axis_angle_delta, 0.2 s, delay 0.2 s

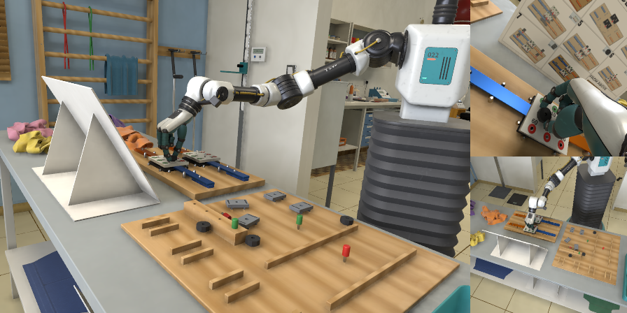R 456 -706 60, 0 0 -100, 87 -50 0, 4, tips 5 34 124, 26 63 126, 6 45 69, -10 42 62, -22 40 56. Base. Camera 1320 -193 315, -91 -33 -24, -36 93 7

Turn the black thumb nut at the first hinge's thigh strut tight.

position: -0.1 0.0 0.0; gripper: 0.0; thumb: 1.2 0.9 -0.4; index: -0.8 -1.0 -0.4; middle: 0.0 0.0 0.0; ring: 0.0 0.0 0.0; little: 0.1 0.0 -0.1
base: 0.0 0.0 0.0
